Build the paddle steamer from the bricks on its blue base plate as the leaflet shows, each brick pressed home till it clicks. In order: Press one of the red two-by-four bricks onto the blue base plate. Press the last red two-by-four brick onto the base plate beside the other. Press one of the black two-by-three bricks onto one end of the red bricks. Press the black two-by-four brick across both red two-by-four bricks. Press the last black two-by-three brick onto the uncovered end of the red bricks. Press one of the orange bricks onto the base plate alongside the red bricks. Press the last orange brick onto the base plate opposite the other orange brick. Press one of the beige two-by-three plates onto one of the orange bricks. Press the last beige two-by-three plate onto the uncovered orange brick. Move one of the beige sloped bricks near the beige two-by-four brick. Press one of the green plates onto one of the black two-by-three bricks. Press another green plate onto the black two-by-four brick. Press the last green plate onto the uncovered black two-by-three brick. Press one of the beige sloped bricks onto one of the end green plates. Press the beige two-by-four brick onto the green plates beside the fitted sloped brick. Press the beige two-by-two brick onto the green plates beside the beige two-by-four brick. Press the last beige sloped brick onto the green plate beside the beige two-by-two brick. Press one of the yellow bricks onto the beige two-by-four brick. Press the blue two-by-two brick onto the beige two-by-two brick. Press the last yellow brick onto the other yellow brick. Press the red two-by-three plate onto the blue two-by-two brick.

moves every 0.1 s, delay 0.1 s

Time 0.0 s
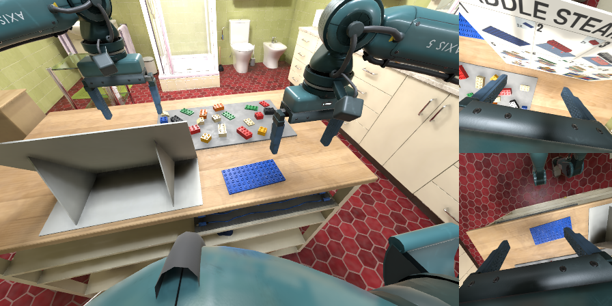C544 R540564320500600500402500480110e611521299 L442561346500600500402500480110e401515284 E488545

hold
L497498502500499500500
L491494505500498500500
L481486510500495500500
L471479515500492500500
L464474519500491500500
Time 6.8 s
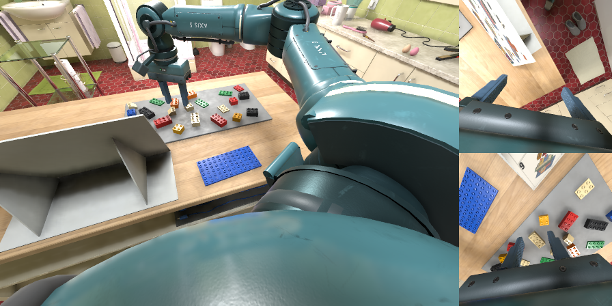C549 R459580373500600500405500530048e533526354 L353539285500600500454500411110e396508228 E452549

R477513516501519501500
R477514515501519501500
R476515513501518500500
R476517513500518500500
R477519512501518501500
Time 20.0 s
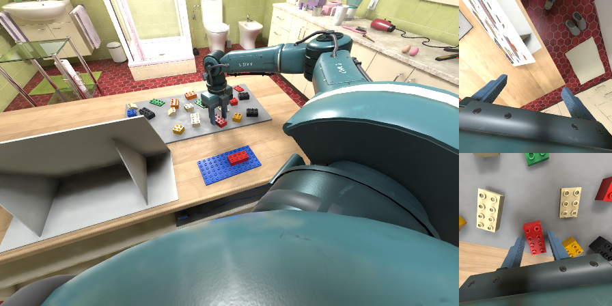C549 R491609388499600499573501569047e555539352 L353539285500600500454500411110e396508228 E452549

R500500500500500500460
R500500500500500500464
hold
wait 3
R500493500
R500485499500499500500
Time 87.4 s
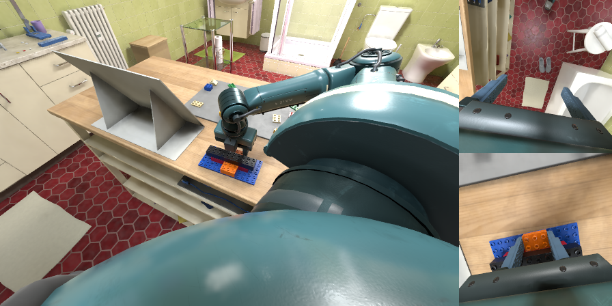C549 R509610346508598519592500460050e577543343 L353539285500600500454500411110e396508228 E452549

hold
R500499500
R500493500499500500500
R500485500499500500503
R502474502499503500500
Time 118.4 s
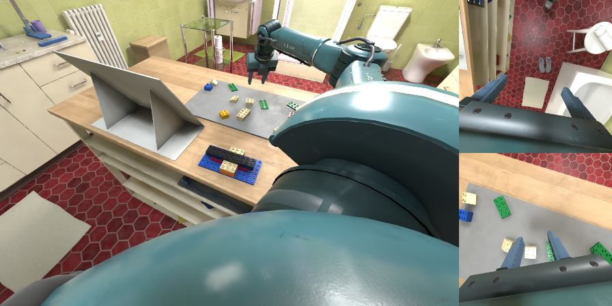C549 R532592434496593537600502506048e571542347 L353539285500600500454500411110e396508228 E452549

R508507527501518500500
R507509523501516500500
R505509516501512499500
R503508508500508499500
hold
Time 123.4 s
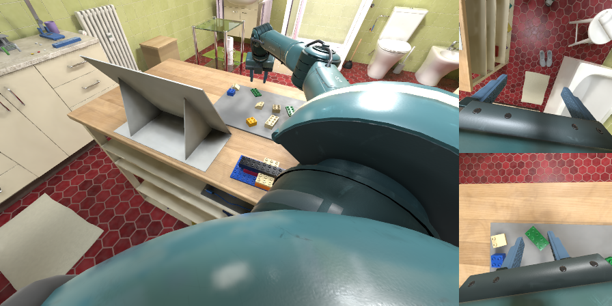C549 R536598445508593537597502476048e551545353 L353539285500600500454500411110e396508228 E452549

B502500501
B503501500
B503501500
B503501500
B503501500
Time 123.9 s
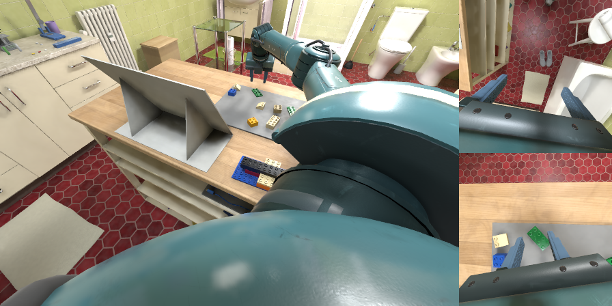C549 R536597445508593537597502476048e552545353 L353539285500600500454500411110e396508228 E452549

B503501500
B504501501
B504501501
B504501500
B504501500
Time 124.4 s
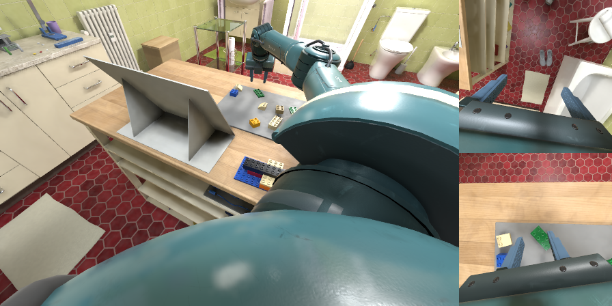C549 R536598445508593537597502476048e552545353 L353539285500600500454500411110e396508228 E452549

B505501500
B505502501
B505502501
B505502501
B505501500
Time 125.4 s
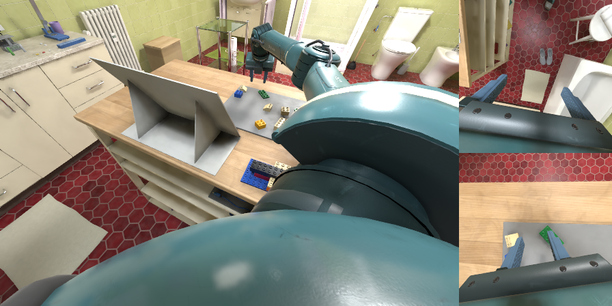C549 R536597445507593537597502476048e552545353 L353539285500600500454500411110e396508228 E452549

B505501500
B505501500
B505501500
B505502501
B505502501
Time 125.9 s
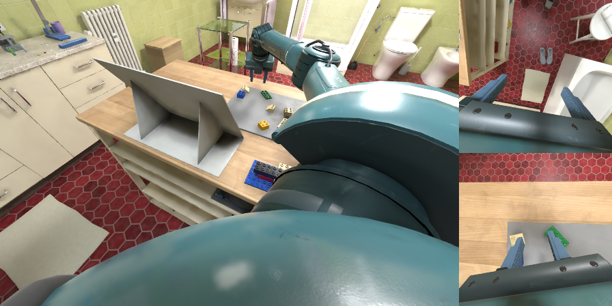C549 R536598445508593537597502476048e552545353 L353539285500600500454500411110e396508228 E452549

B505502501
B505501500
B504501500
B504501500
B504501501
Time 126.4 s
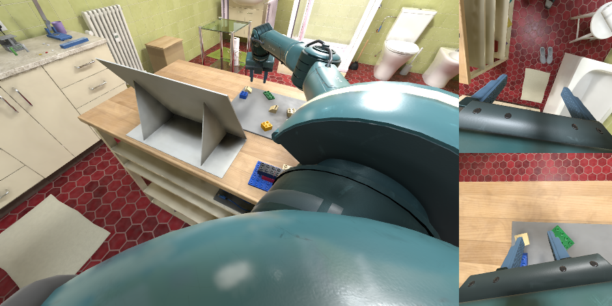C549 R536598445508593537597502476048e552545353 L353539285500600500454500411110e396508228 E452549

B504501501
B503501500
B503501500
B503501500
B503501500
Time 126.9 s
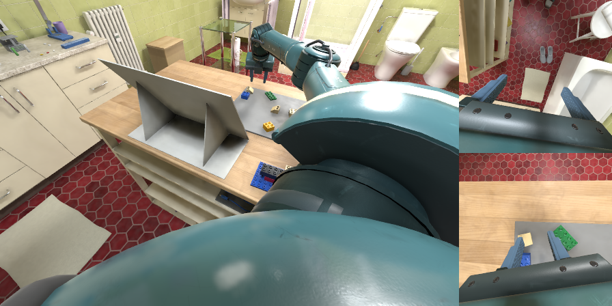C549 R536597445507593537597502476048e551545353 L353539285500600500454500411110e396508228 E452549

hold
B502500500
hold
B501500501
hold
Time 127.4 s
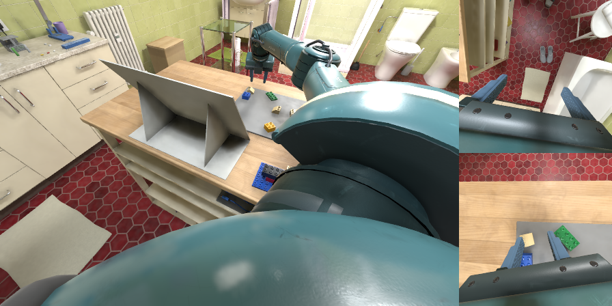C549 R536598445508593537597502476048e551545353 L353539285500600500454500411110e396508228 E452549

B501501500
B504502500
B512504501
B517505502
B514504501
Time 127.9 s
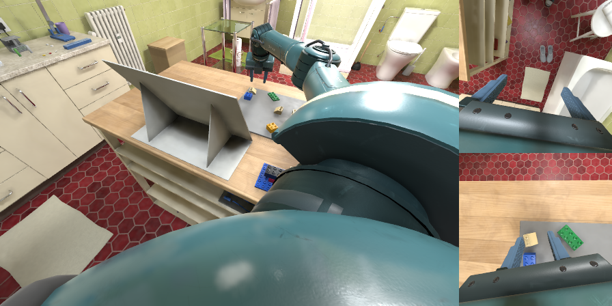C549 R536597445507593537597502476048e552545353 L353539285499600500454500411110e396508227 E452549

hold
hold
hold
hold
hold
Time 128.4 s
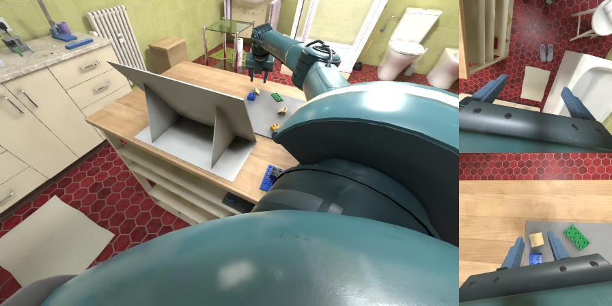C549 R536597445507593537597502476048e551545353 L353539285500600500454500411110e396508228 E452549

hold
hold
hold
R500501500
R499507498
R498515496
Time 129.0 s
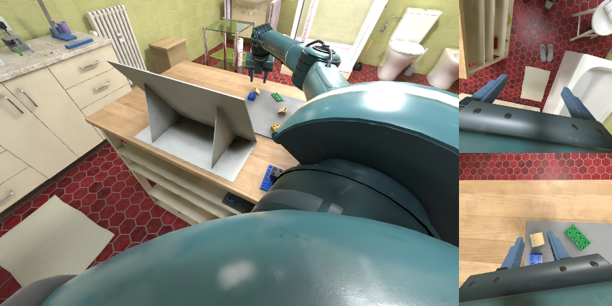C549 R536598445508593537597502476048e551545353 L353539285500600500454500411110e396508228 E452549

R499526497
R499532499
R499526500
R500514500
R500506500
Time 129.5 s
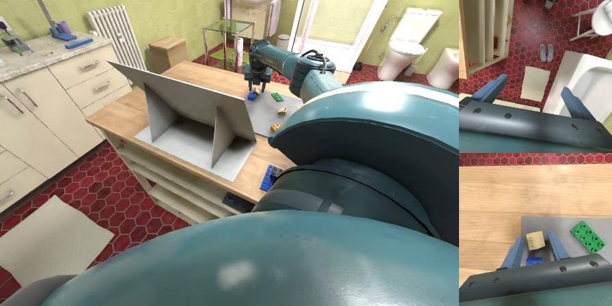C549 R535610444508593537597501476048e550550352 L353539285500600500454500411110e396508228 E452549

R500503500
hold
R500502500499499500500
hold
hold
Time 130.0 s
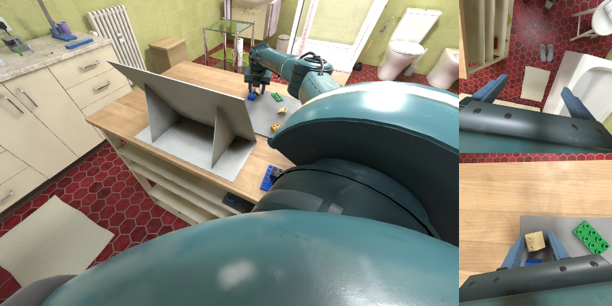C549 R535611444507593536597502476048e550550352 L353539285500600500454500411110e396508228 E452549

R500500500
R500499500
hold
hold
R500499500500500500460
R500500500500500500460
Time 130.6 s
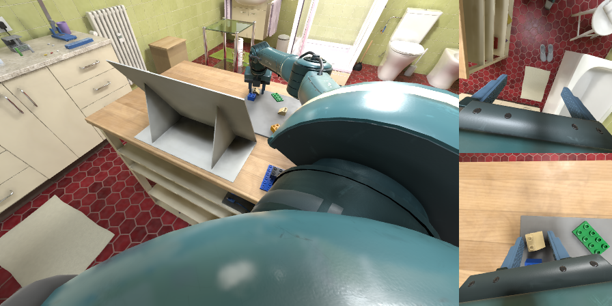C549 R535611444507593536597501477048e549550352 L353539285500600500454500411110e396508228 E452549

R500500500500500500460
R500500500500500500463
hold
hold
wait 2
R500493500
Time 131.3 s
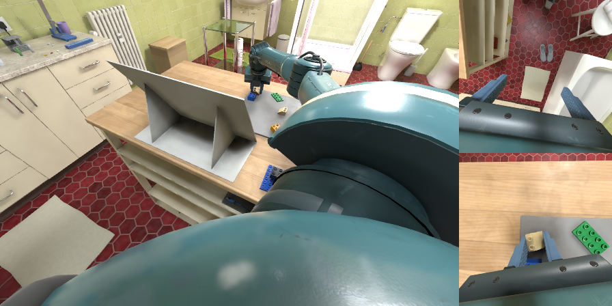C549 R535611444507593536597501477031e549550352 L353539285500600500454500411110e396508228 E452549

R500484499
R505473492500501500500
R510469484500502500500
R519475471500502500500
R525486461500502500500
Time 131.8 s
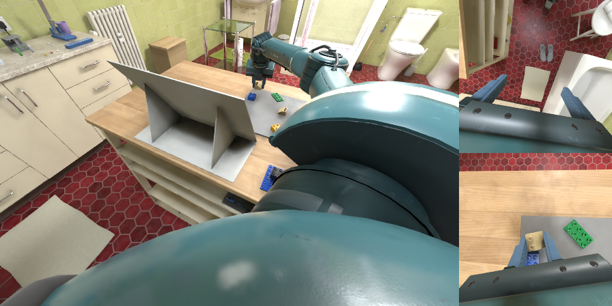C549 R537601441508593536597501475031e559546351 L353539285500600500454500411110e396508228 E452549

R529495454499503501500
R530499452499503501500
R530501453499503500500
R530501453499503500500
R529501453499503501500
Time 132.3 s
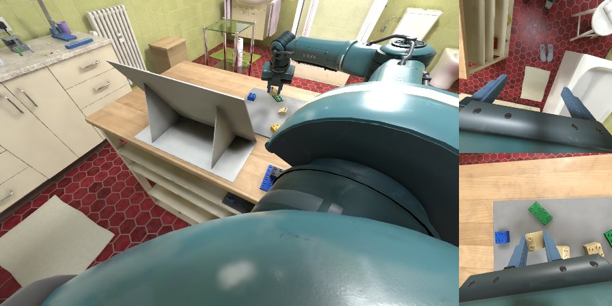C549 R551597419510592537596501471031e586536336 L353539285500600500454500411110e396508228 E452549

R529501453499504501500e531478463
R529501453499504500500
R529500453499503500500
R530500453499503500500
R530501453499503501500e518481457
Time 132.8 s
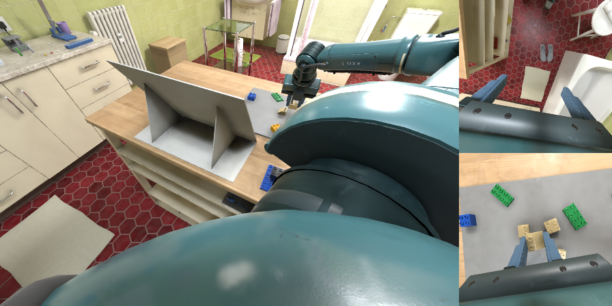C549 R566597394512592536594501465031e601524317 L353539285500600500454500411110e396508228 E452549

R529503453499503501500e516484455
R527507456499503500500e512487459
R523516464
R517524474500502500500
R509524485
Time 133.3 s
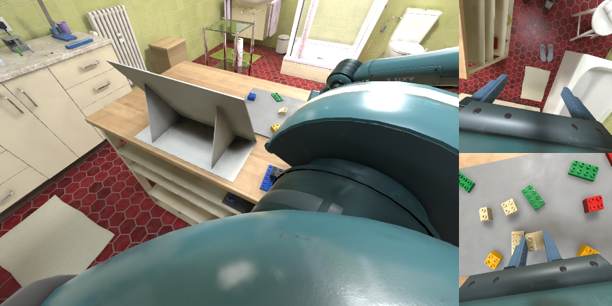C549 R580600372514593535592501461031e608516296 L353539285500600500454500411110e396508228 E452549

R503518495
R500509499
R500503500
hold
hold
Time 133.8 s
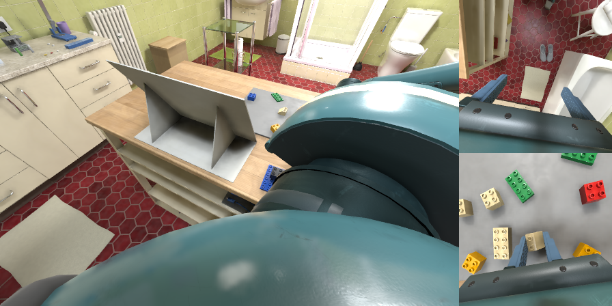C549 R583608368514593535592501460031e609517296 L353539285500600500454500411110e396508228 E452549

R500503501
R500506502500500499500
R500506502
R500504501
R500502500
R500501500
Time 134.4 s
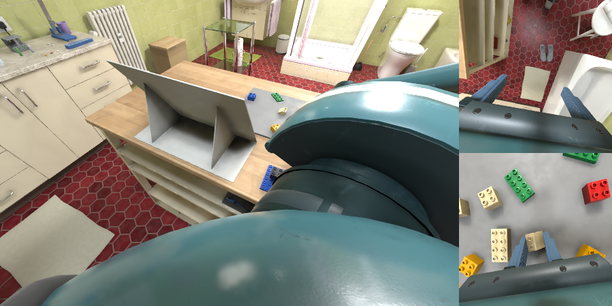C549 R583610368515592535592500460031e609518298 L353539285500600500454500411110e396508228 E452549

hold
hold
R500501500
R500502500
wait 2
R500501500
R500500500500500500514
hold
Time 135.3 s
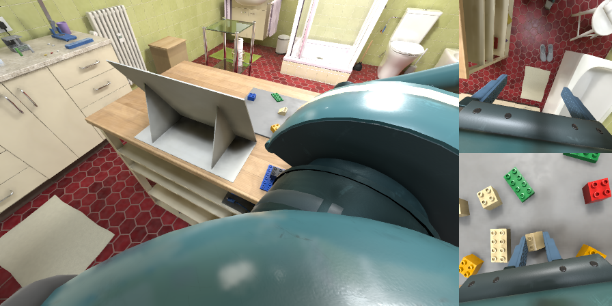C549 R583611369515592535591500460031e608518298 L353539285500600500454500411110e396508228 E452549

hold
hold
R500498500
R500492500
R500485501500499500503
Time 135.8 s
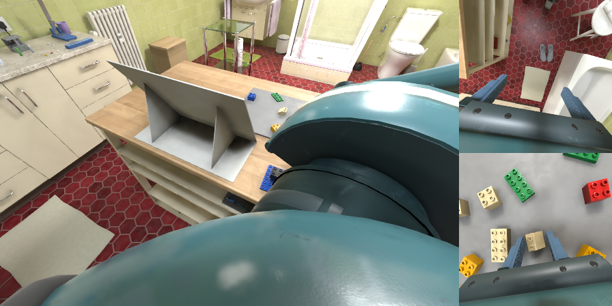C549 R583610368515592535592500460045e608518298 L353539285500600500454500411110e396508228 E452549

R497476510499496500500
R492471521498493501500
R487477535497490501500
R483487545497488501500e494514530
R482495550497486501500
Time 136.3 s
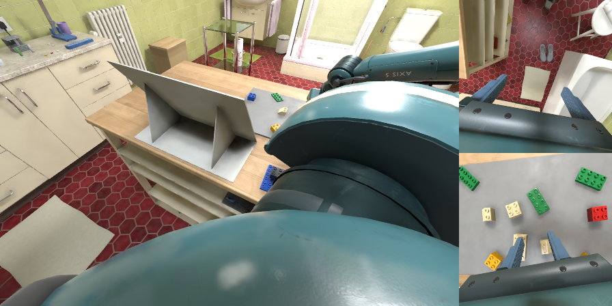C549 R579598379510594533596500471048e607516300 L353539285500600500454500411110e396508228 E452549

R481499550496485501500
R481500550496485500500
R481500550497485500500
R482501550497485500500
R482501550497486500500
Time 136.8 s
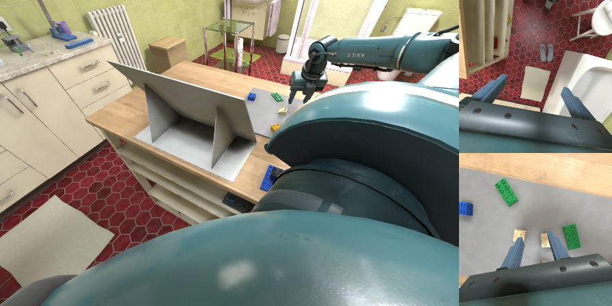C549 R569598405500596528600501497048e599527321 L353539285500600500454500411110e396508228 E452549

R482501551497486500500
R482501549498486499500
R484504543498488499500
R488507536499490499500
R491509528499493498500
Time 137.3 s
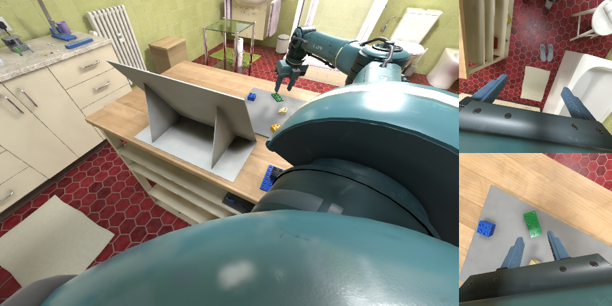C549 R560599429493598521598503521048e578541342 L353539285500600500454500411110e396508228 E452549

R495510518500495498500
R498508509500497499500
R502504503
hold
hold
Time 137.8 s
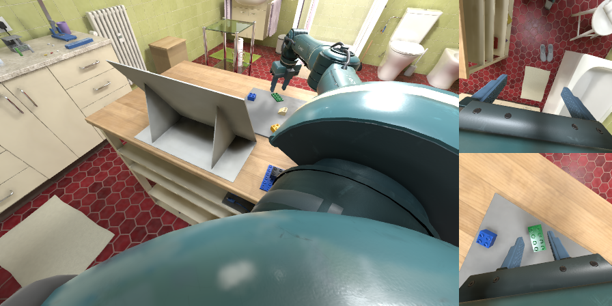C549 R558603436492598519596502528048e561545350 L353539285500600500454500411110e396508228 E452549

hold
R500507500
R500513500
R500515500
R500514500
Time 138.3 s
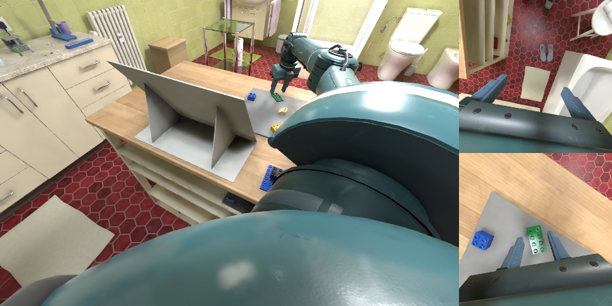C549 R558607436493598520596502527048e560546350 L353539285500600500454500411110e396508228 E452549

R500511500
R500509500
R500506500
hold
R499501500
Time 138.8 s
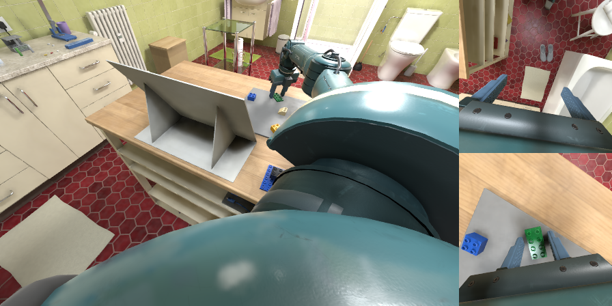C549 R558612436493598520596502527048e558548351 L353539285500600500454500411110e396508228 E452549

hold
R500501500
hold
hold
R500500500
R500499500
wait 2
R500499500501500500460
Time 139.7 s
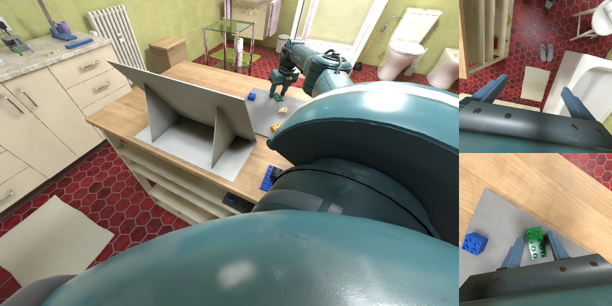C549 R558611436493598520596502527048e558548351 L353539285500600500454500411110e396508228 E452549

R500500500501500500460
R501500500500500500460
R500500500500500500465
hold
hold
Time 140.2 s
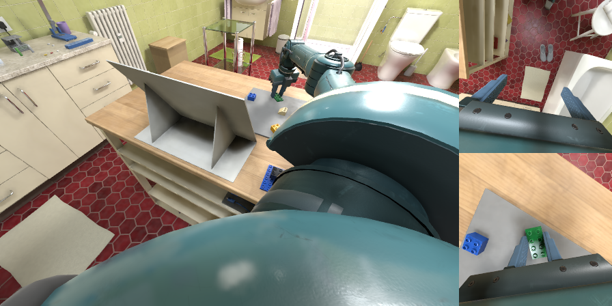C549 R558611436493598520596501528031e560548350 L353539285500600500454500411110e396508228 E452549

hold
hold
R500493500
R500483500500499500500
R499469498500496500500
R498459495499492500500
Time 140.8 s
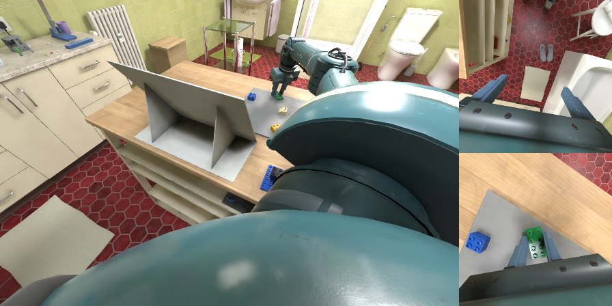C549 R558608436493598521596501528031e561547350 L353539285500600500454500411110e396508228 E452549

R495457486499488500500
R491460477500484500500
R489469468500483500500
R487478461499482500500
R485490456499482500500
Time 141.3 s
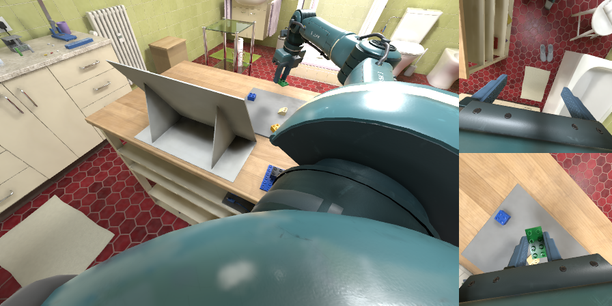C549 R555587427489598519587500549031e576539343 L353539285500600500454500411110e396508228 E452549

R484498455499482500500
R485504455498484501500
R486506459498485501500e520492482
R489508469499489500500e514497486
R493508481499493500500
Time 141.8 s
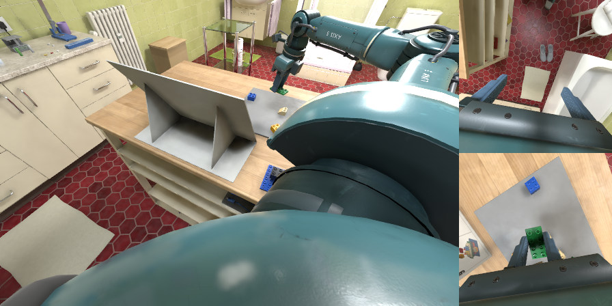C549 R547586404485598515568499573031e592533331 L353539285500600500454500411110e396508228 E452549

R497505492
R499502498
hold
hold
B497499500
B488497500
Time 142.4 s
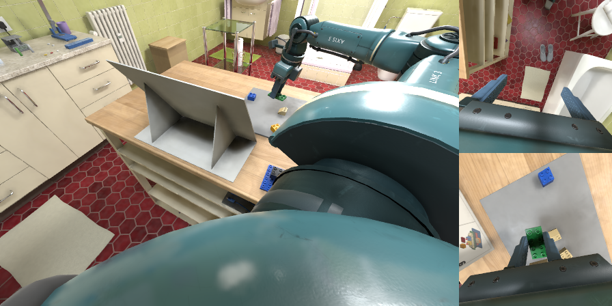C549 R545587399484598513564500577031e594533329 L353539285500600500454500411110e396508228 E452549

B476495500
B463492500
B453490500
B445488501
B439487501
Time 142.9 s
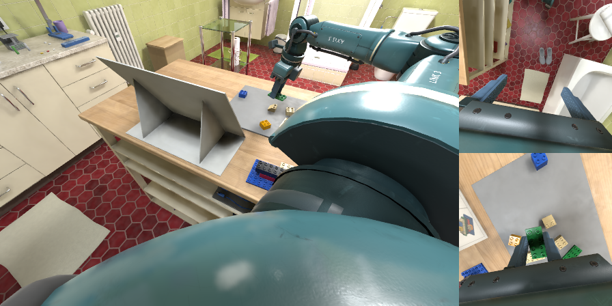C549 R545587399485598513564500577031e594533329 L353539285500600500454500411110e396508228 E452549

B435486500
B435486500
B439486500
B444487501
B452489500
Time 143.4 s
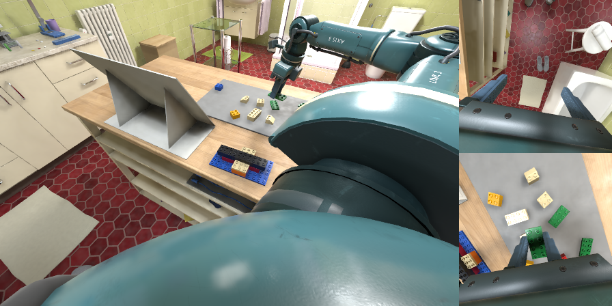C549 R545587399484598513564500577031e593533329 L353539285500600500454500411110e396508228 E452549

B462492500
B473495500
B486497501
hold
hold
